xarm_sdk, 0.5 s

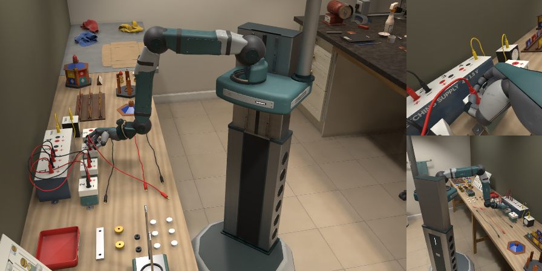R 463 -490 84, 86 -21 -46, -23 -97 1, 0, tips 20 37 105, 19 57 108, 7 45 62. Base. Camera 1353 646 947, -72 -47 -50, -55 83 1
arm.set_servo_cartesian([462.7, -489.8, 83.8, 179.0, -62.7, -12.5])
arm.set_gripper_position(0)
arm.move_thumb(19.9, 37.3, 104.8)
arm.move_index(19.3, 57.4, 108.2)
arm.move_middle(6.8, 45.4, 62.4)
base.move(0.0, 0.0, 0.0)

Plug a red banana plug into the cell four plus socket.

arm.set_servo_cartesian([458.4, -486.2, 67.9, 180.2, -62.1, -13.5])
arm.move_thumb(20.6, 57.9, 91.0)
arm.move_index(23.2, 35.0, 91.2)
arm.move_middle(6.8, 45.4, 62.5)
base.move(-0.1, 0.0, 0.0)
